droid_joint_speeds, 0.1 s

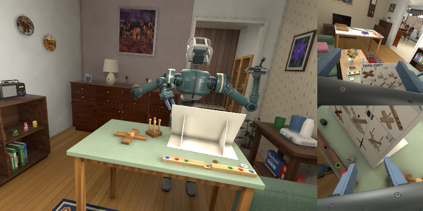R joints 36 56 -28 132 -102 82 -3, 394 -160 988, 30 50 -81, 87 -50 2, 54. L joints 8 56 72 131 -74 86 5, 296 383 1288, 90 -44 -7, -44 -90 0, 110. Torso joints 385. Base. Camera 1486 -140 1264, -97 -10 -24, -13 99 9

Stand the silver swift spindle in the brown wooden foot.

[0.51, -0.90, -0.99, -0.17, -0.72, 1.02, 1.22, 0.51, 0.00, 0.00, 0.00, 0.01, 0.00, 0.00, 0.00, 0.00, 0.001, 0.000, 0.000, 0.00]
